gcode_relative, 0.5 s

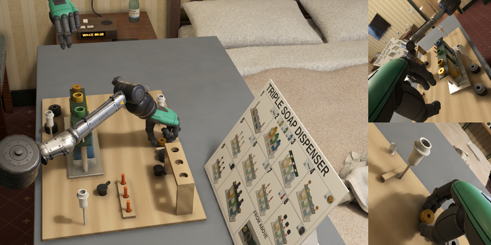R 716 -5 25, 0 0 -100, 94 35 0, 24, tips 15 26 124, 23 65 125, 6 65 125, -10 40 66, -21 39 60. L 476 278 203, 13 -28 -95, -15 94 -30, 28, tips 15 -25 124, 24 -68 125, 7 -68 125, -10 -40 66, -21 -39 60. Base. Camera 483 -1174 902, 20 80 -56, 98 -22 4

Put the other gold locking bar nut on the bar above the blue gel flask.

T1 G91 G1 X0.0 Y0.0 Z0.0 A0.0 B0.0 C0.0 S4.8
T1 M100 (thumb) 1.1 7.8 -1.6
T1 M100 (index) -0.7 -3.7 -1.5
T1 M100 (middle) 0.0 -3.3 -1.4
T1 M100 (ring) 0.0 -0.1 -3.6
T1 M100 (little) -0.3 0.2 -2.4
T2 G91 G1 X0.0 Y0.0 Z0.0 A0.0 B0.0 C0.0 S27.7
